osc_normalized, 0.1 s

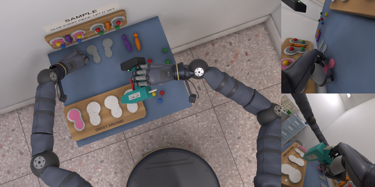R 540 118 944, 13 70 -70, -14 71 69, 22, tips 15 26 125, 21 64 125, 4 63 125, -13 61 122, -29 60 109. L 693 364 781, 49 11 -87, -22 98 0, 10, tips 18 -28 107, 18 -62 108, 6 -43 74, -10 -40 66, -21 -39 60. Base. Camera 318 136 2164, 14 -2 -99, -13 -99 0

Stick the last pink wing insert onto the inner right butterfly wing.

[0.000, 0.000, 0.000, 0.000, 0.000, 0.000, 0.86, 0.000, 0.000, 0.000, 0.000, 0.000, 0.000, 0.000, 0.000, 0.000, 0.000, 0.000, 0.000, 0.000, 0.000, 0.000, -0.006, -0.002, 0.046, 0.000, 0.000, 0.000, 0.86, -0.002, -0.008, -0.006, 0.000, 0.000, 0.000, 0.000, 0.000, -0.010, 0.000, 0.000, -0.009, -0.001, 0.000, -0.010, 0.000, 0.000, 0.000]
